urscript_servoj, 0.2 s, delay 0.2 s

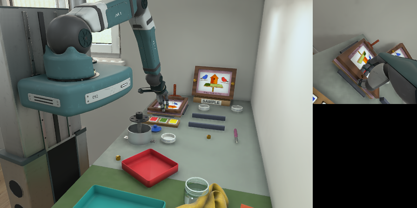R joints -90 67 91 -22 -13, 50 626 40, 13 12 -98, -18 98 10, 18, tips 15 29 124, 23 62 125, 6 63 125. Torso joints 771. Base. Camera 575 -505 507, -43 84 -34, 89 45 0
servoj([-1.5754, 1.1682, 1.5959, -0.3782, -0.2253])
rq_move(206)
set_thumb([0.015, 0.029, 0.124])
set_index([0.023, 0.062, 0.125])
set_middle([0.006, 0.063, 0.125])
set_torso([0.771])
set_base([0.000, 0.000, 0.0000])

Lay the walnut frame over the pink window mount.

servoj([-1.5756, 1.1814, 1.5868, -0.3827, -0.2252])
rq_move(194)
set_thumb([0.015, 0.025, 0.124])
set_index([0.023, 0.066, 0.125])
set_middle([0.006, 0.066, 0.125])
